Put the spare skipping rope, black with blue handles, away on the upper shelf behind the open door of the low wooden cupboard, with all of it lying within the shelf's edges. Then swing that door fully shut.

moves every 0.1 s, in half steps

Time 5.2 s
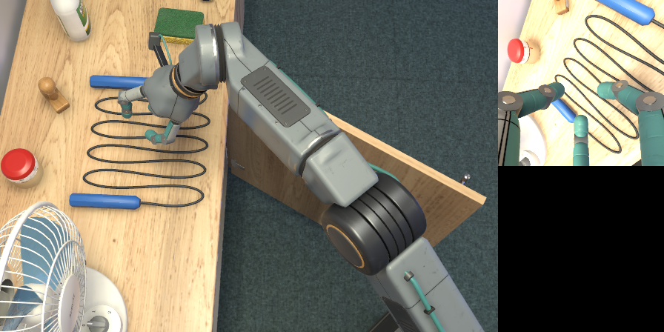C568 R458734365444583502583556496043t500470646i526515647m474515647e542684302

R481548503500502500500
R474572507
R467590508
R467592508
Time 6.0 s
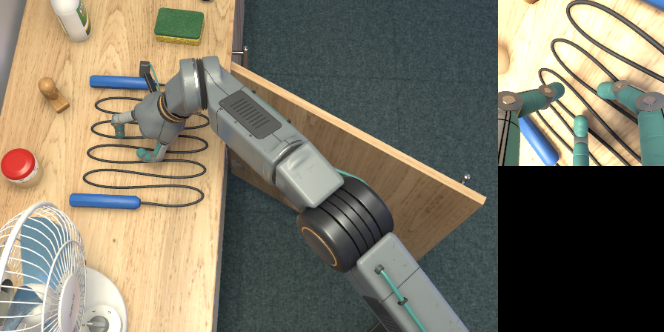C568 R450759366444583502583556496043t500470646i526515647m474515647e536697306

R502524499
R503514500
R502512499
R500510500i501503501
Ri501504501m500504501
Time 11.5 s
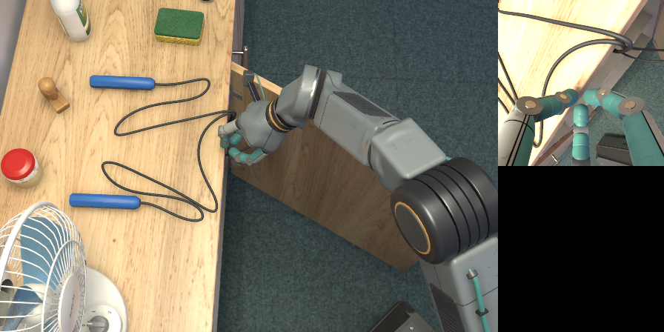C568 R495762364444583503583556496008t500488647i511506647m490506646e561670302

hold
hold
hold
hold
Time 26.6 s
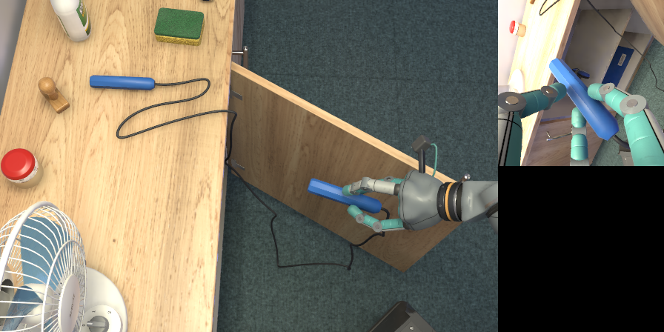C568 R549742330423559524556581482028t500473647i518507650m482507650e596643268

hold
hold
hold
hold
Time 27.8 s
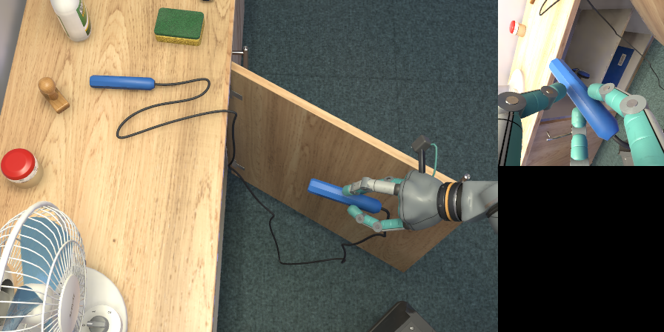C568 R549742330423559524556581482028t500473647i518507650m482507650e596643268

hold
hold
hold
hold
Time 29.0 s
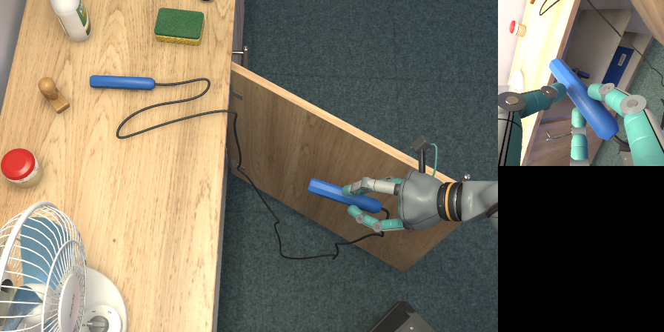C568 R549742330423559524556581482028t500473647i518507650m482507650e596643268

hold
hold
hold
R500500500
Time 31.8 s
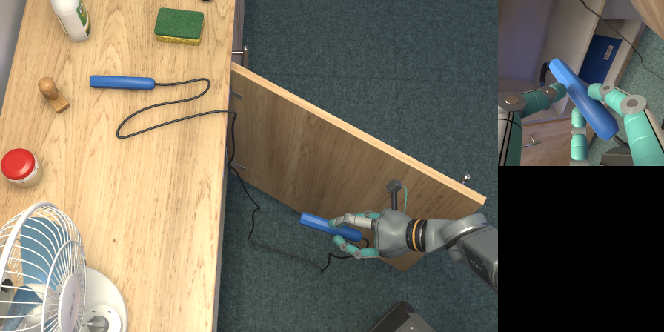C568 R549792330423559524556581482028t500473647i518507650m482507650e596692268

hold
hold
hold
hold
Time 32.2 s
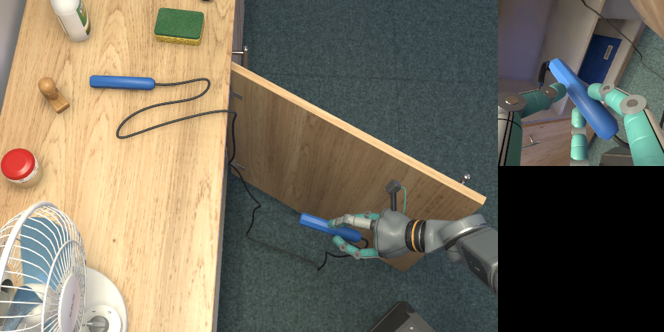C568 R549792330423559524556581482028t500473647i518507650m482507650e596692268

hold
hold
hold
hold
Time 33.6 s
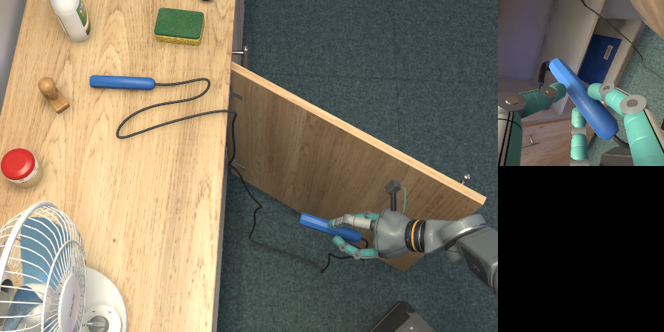C568 R549792330423559524556581482028t500473647i518507650m482507650e596692268

R447504512503496503500
R418506518502494506500
R393508524502494506500
R380510527502494506500
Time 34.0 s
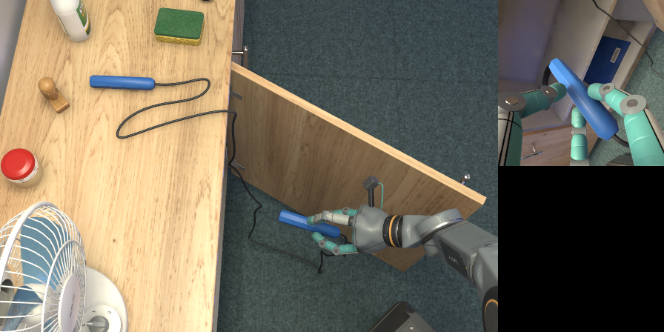C568 R536793333421557522555582485028t500473647i518507650m482507650e591694273

R376510528501494507500
R375510527502492509500
R374512525504490510500
R374514525504490510500
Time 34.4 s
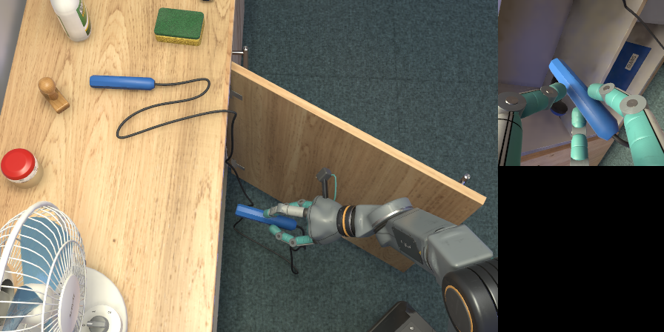C568 R514796337417553519552585488028t500473647i518507650m482507650e580699281

R374516525502488511500
R374516525502488511500
R374522522502488511500
R377528520502488511500
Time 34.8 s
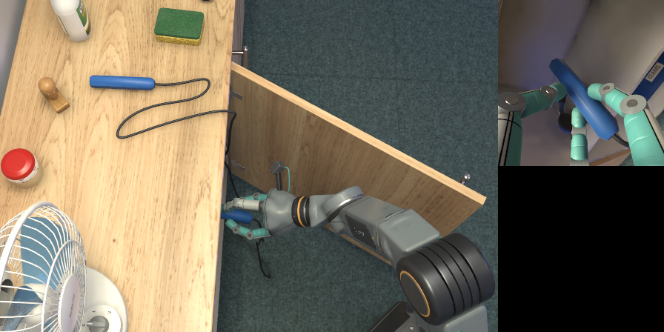C568 R492799341413548513547588493028t500473647i518507650m482507650e568707290

R380540517501486510500
R383548515502486509500
R386554512501486507500
R387556511501488507500
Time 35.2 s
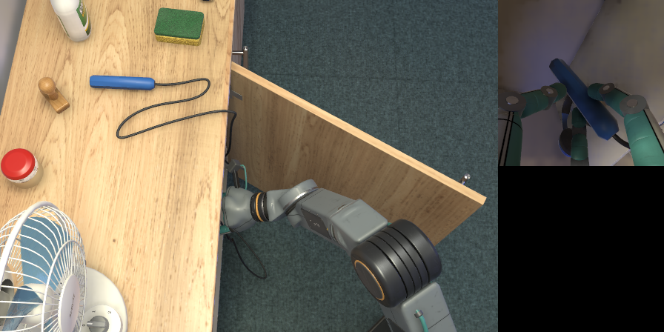C568 R470807344410544505543590497028t500473647i518507650m482507650e555719298

R386556509501488507500
R384556510501486510500
R384554510501486513500
R384554510499486514500
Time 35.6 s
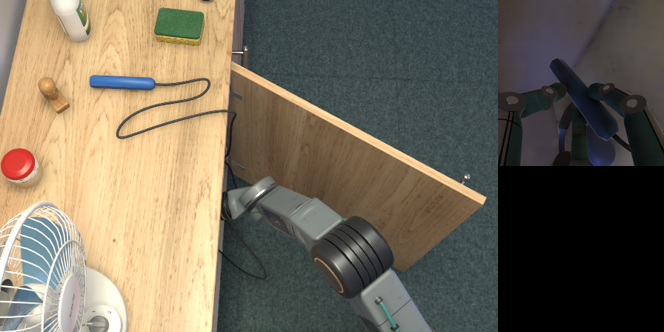C568 R450817345408539497539592501028t500473647i518507650m482507650e542736304

R383552509501488513500
R383552509502488511500
R383548506501490507500
R389544507500492500500
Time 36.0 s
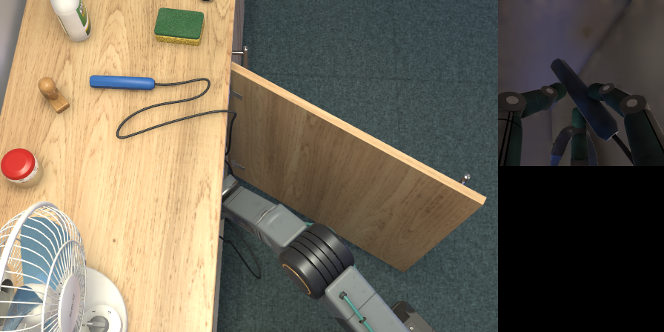C568 R429826346406533490533594503028t500473647i518507650m482507650e530758306

R406542505502494493500
R427544505504496486500
R456546504504498480500
R479542503503500479500
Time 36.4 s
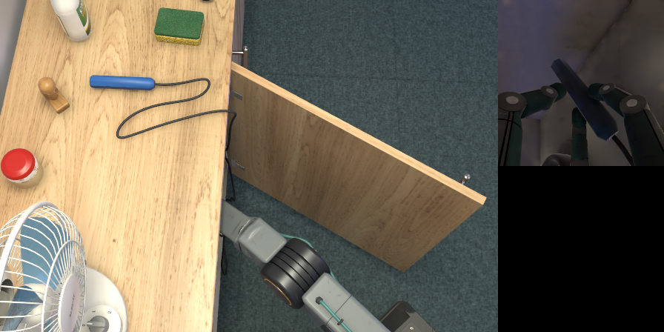C568 R415835346410540487540591506028t500473647i518507650m482507650e524777305

R493532504503502482500
R498520501502502487500
hold
R500502500
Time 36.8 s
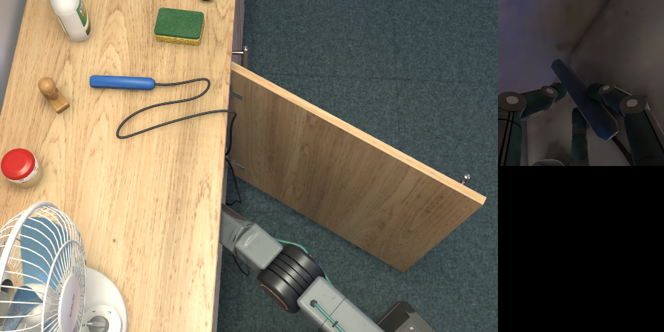C568 R414840347413548488548587507028t500473647i518507650m482507650e522782304

hold
hold
hold
hold
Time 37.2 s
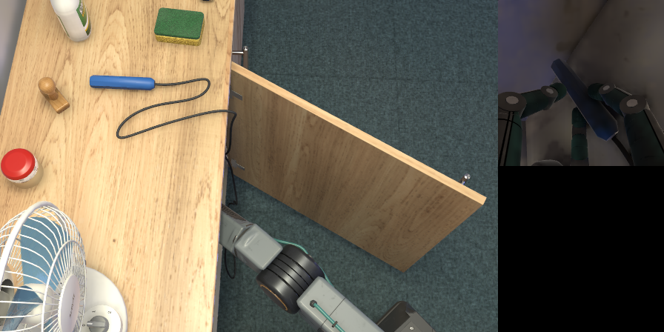C568 R414840347413549488548587507028t500473647i518507650m482507650e522783304

hold
R502494499
hold
R502494499
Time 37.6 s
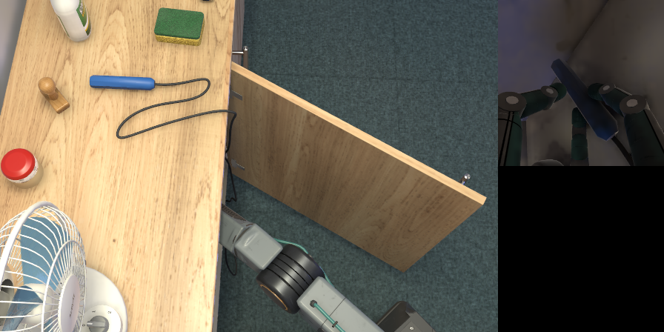C568 R414840347413549488548587507028t500473647i518507650m482507650e522782304

hold
hold
hold
hold
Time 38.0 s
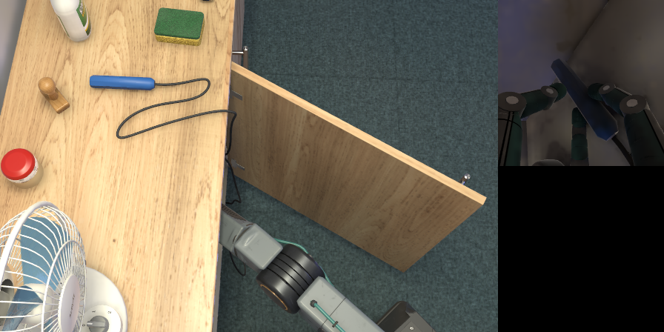C568 R414840347413549488548587507028t500473647i518507650m482507650e522782304

hold
hold
hold
hold
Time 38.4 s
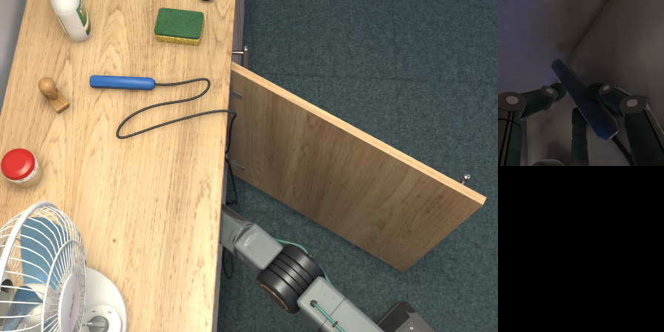C568 R414840347413549488548587507028t500473647i518507650m482507650e522782304

hold
hold
hold
hold
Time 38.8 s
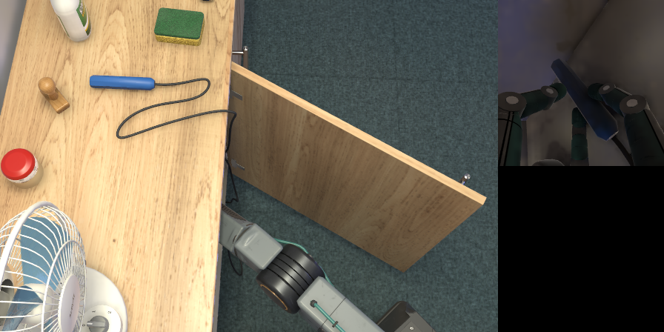C568 R414840347413549488548587507028t500473647i518507650m482507650e522782304

hold
hold
hold
hold
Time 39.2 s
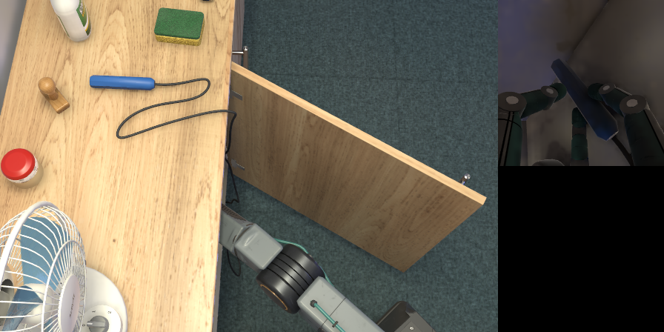C568 R414840347413549488548587507028t500473647i518507650m482507650e522782304

hold
hold
Ri489498496m510498496
Ri495499498m505499498
Ri501500500m500501500
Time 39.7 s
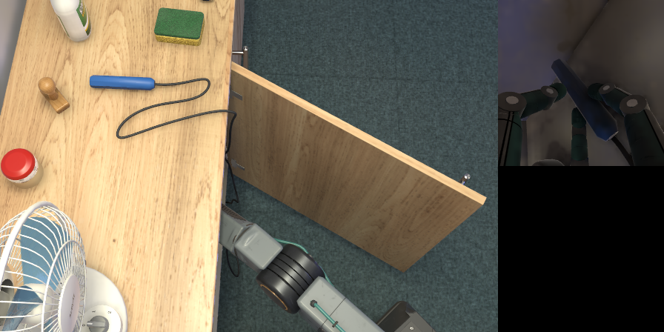C568 R414840347413549488548587507028t500473647i518507650m482507650e522782304

Rt500497500i502501500m498501500
Rt500495500i504502500m497502500
Rt500489500i513509498m486509498
Rt500485500i517512497m483512497
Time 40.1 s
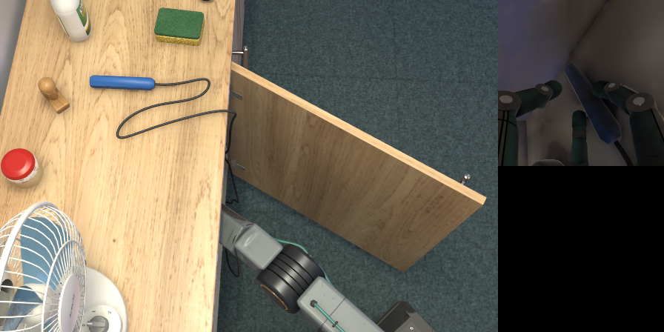C568 R414840347413549488548587507039t500467647i523510649m477510650e522782304

Rt500491499i512509497m488509497
Rt500500499i505505498m495505498
Rt500504500
Rm501500500
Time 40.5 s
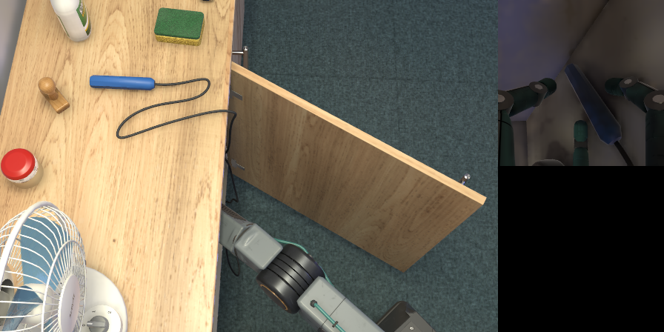C568 R414840347413549488548587507062t500461646i534519646m466519647e522782304

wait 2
Ri499500500
hold
R506492500
R514486501500500503500
R528472502499502508500
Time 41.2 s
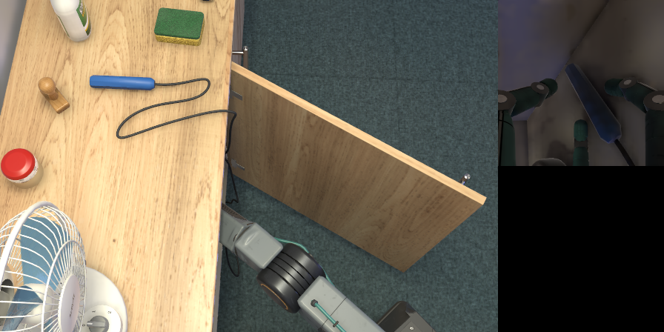C568 R415839347413548488548588507060t500462647i533519646m467519647e523780304

R542458503498502513500
R559448504498504513500
R575446504498506510500
R592446499500508503500
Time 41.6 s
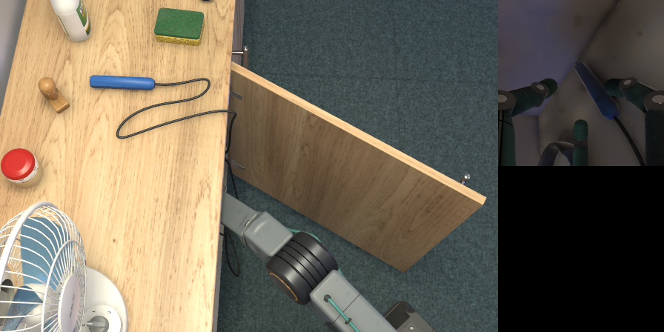C568 R422832347410542489542591505060t500462647i533519646m467519647e527764306

R606448497500512497500
R615448495501512492500
R621450496501514489500
R622450497501514489500
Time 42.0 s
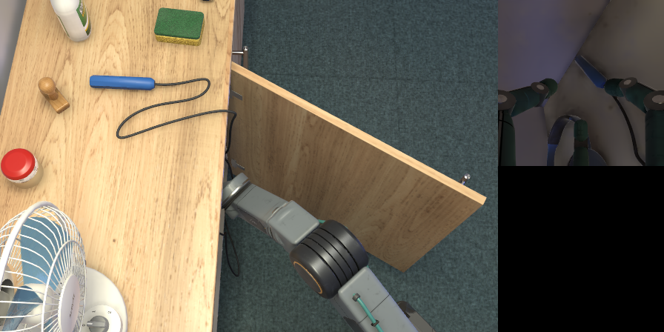C568 R443823347410544497544590501060t500462647i533519646m467519647e537743304

R623454499499516487500
R623454499499516487500
R623456499498518486500
R625456503498518486500
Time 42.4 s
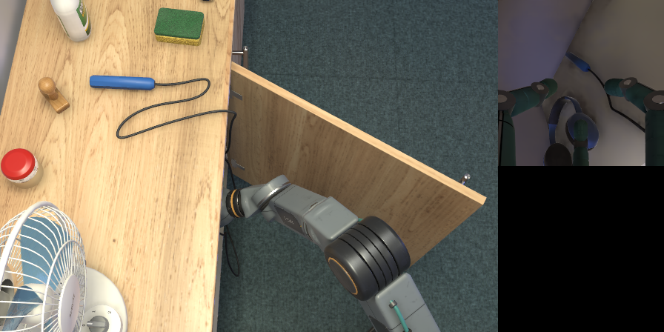C568 R465815348414551507550586497060t500462647i533519646m467519647e550725300

R625456503497518487500
R624458506497516487500
R624460509497516487500
R622462513497514484500
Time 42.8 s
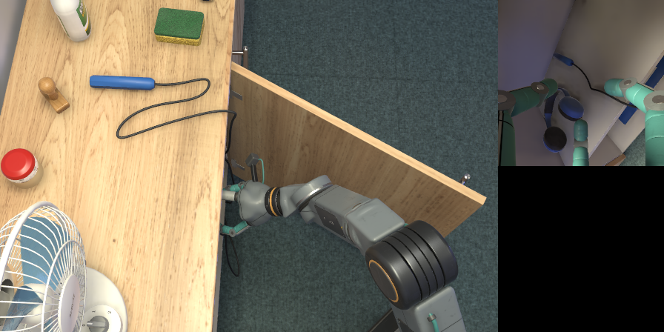C568 R487808349419557515556582490060t500462647i533519646m467519647e563713295

R621464514497514484500
R604470513497512487500
R579478511496508490500
R549486508
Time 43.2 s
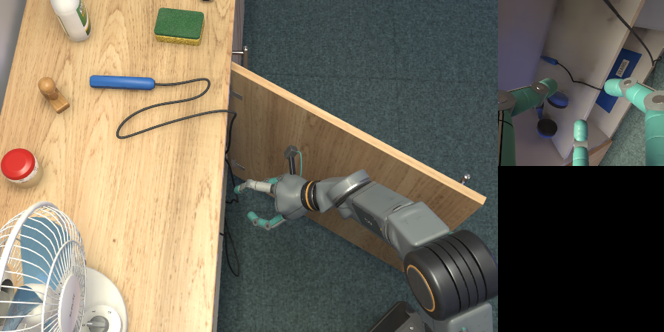C568 R506803352425563519561578484060t500462647i533519646m467519647e573706290

R522492504499502496500
hold
hold
hold
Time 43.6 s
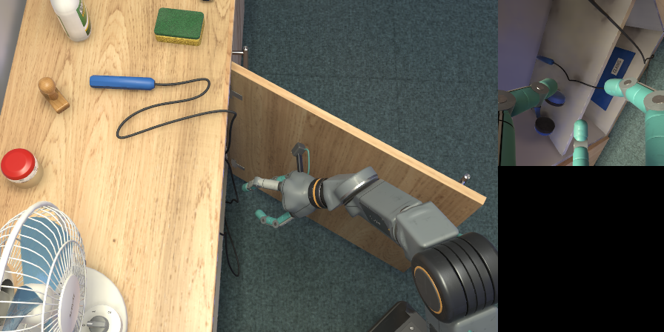C568 R508802352426564520562576483060t500462647i533519646m467519647e574705289

hold
hold
hold
R500500500
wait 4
R500492500
R500482500e500484500
R500468500e500470500
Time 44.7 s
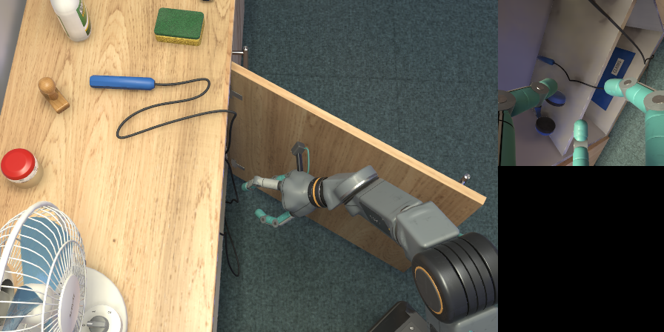C568 R508800352426565520562576483060t500462647i533519646m467519647e574704289

R500456500e500456500
R502446499e502450499
R502438499e503444495
R501436502e503444495
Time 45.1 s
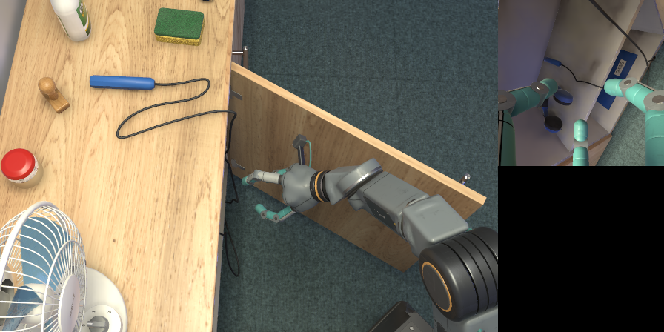C568 R508791352426565520562576483060t500462647i533519646m467519647e575696289

R501442502e500448497
R500450500e500450500
R500450500e500450500
R500448500e500450500
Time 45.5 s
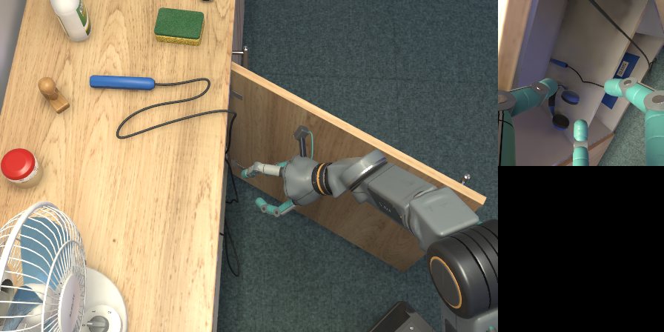C568 R508782352426565520562576483060t500462647i533519646m467519647e575687288

R502450499e500450500
R502448499e500450500
R502452499e498450501
R500450500e498450501
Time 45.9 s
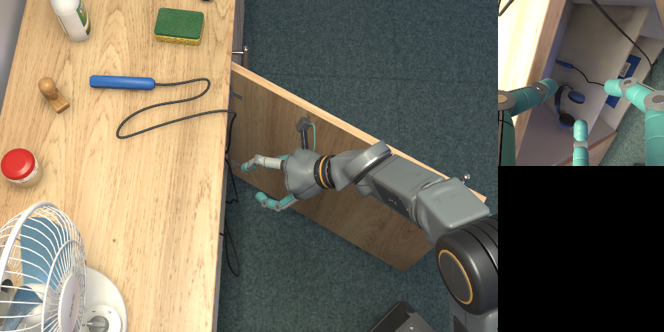C568 R508773352426565520562576483060t500462647i533519646m467519647e575678288

R500450500e498450501
R500446500e500448500
R500444500e502448499
R500448500e500450500
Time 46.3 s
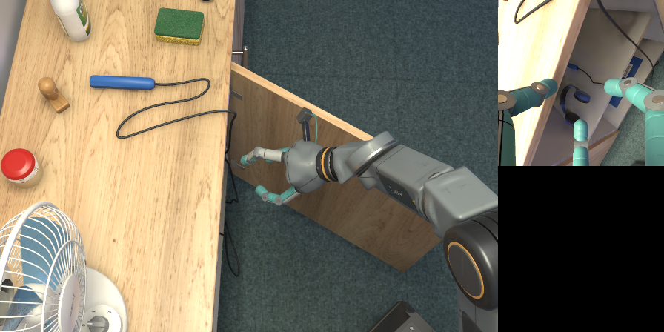C568 R508765352426565520562576483060t500462647i533519646m467519647e575669288

R500450500e500450500
R500450500e500450500
R502450499e500450500
R502458499e498454504
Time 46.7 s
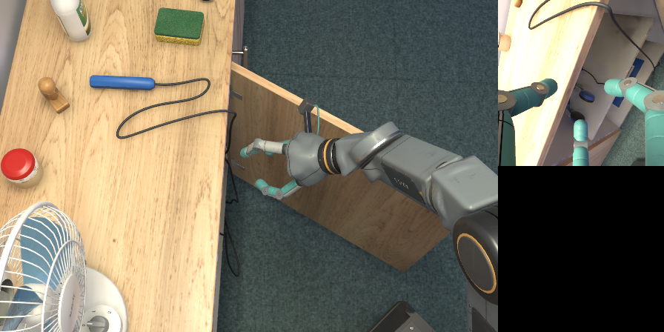C568 R508755352426565520562576483060t500462647i533519646m467519647e575660288

R502468499e498462507
R500482500e498478507
hold
hold
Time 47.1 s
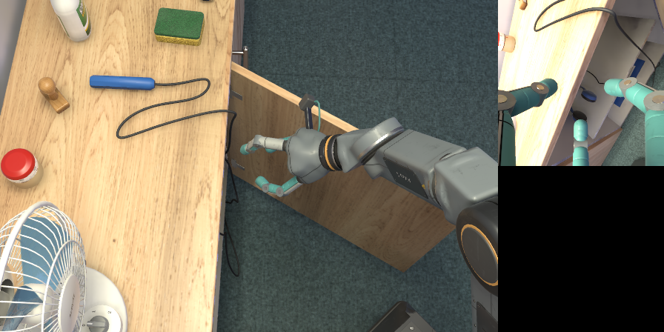C568 R508752352426565520562576483060t500462647i533519646m467519647e574655289

hold
R495494504
R486490512501502502500
R467482526501504502500
R449474539501506504500
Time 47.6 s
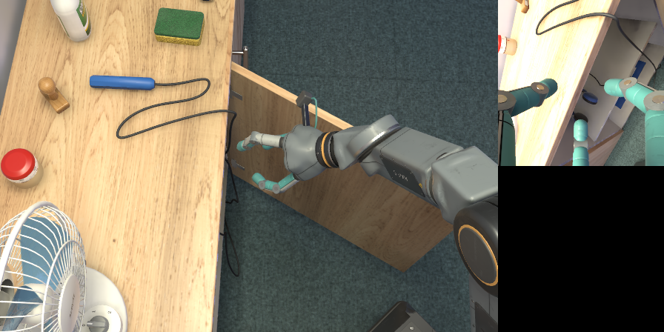C568 R507752354426564520562577483060t500462647i533519646m467519647e573656290

R433466553501508504500
R423462561501510504500
R416466568501508504500
R413476568502508506500
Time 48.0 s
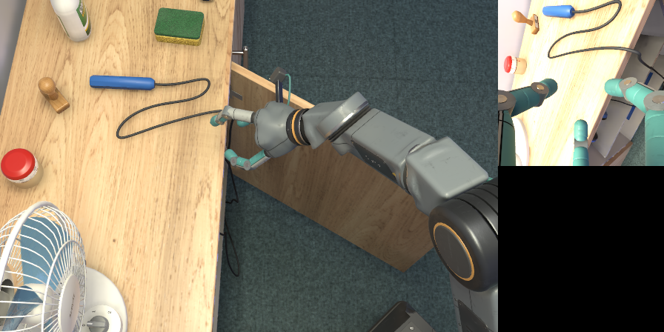C568 R493745365426563524559578480060t500462647i533519646m467519647e567659293

R412486569
R410492570504506505500
R409496572503506503500
R409498572502508506500
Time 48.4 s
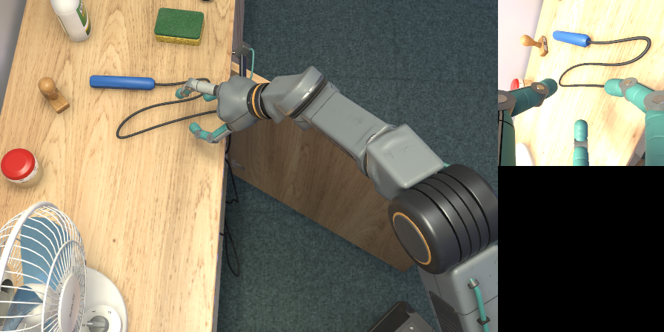C568 R477744377425561527557579479060t500462647i533519646m467519647e558669300

R410500570
R412500569502506506500
R416500565
R426498559503506503500
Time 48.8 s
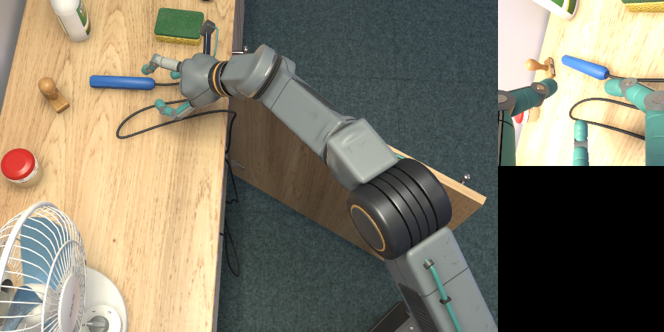C568 R461744389425559530554581478060t500462647i533519646m467519647e549684307

R446498542503504503500
R467498526
R485496513
hold
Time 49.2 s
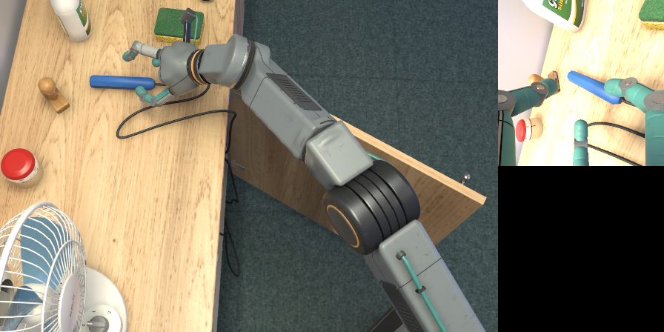C568 R453744395425558532553581477060t500462647i533519646m467519647e544695311

hold
hold
R502498499
hold
hold
R502496499
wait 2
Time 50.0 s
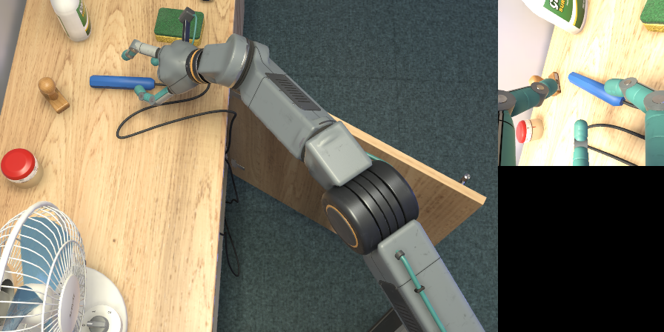C568 R453744395425558532553582478060t500462647i533519646m467519647e544695311

R494510502t500505500i496497500m505497500
R486524505
R473546508t500505500
R467556510t500504499i496498499m505498499
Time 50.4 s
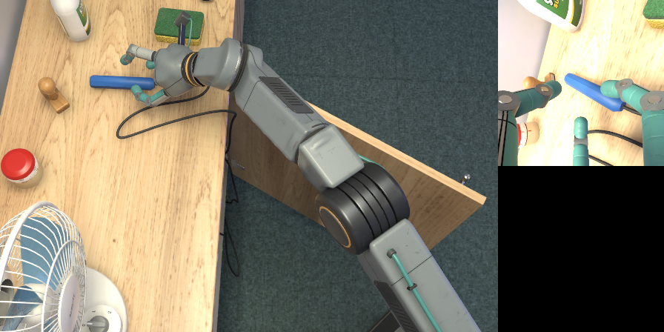C568 R450750396425558532553582477050t500467647i529517646m472516647e542700312

R469558511t500510497i488493496m512493496
R478546508t500501500i499500500m500501500
R488530505t500498501m497502501
R494518502i505503502
